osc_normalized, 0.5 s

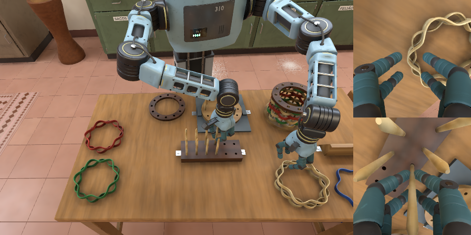R 461 -39 78, 0 0 -100, -92 -39 0, 3, tips 18 -9 131, 19 10 132, -19 6 130, -19 -6 130. L 612 165 77, 0 0 -100, 95 32 0, 31, tips 19 24 131, 19 -23 131, -19 -23 131, -19 23 131. Base. Camera 894 -263 742, -64 9 -76, 20 98 -5

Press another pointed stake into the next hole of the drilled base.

[-0.249, 0.156, 0.501, 0.011, 0.005, -0.167, 1.00, 0.000, 0.000, 0.000, 0.000, 0.000, 0.000, 0.000, 0.000, 0.000, 0.000, 0.000, 0.000, 0.000, 0.000, 0.000, 0.000, 0.000, 0.000, 0.44, 0.000, 0.000, 0.000, 0.000, 0.000, 0.000, 0.000, 0.000, 0.000, 0.000, 0.000, 0.000, 0.000, 0.000, 0.000]
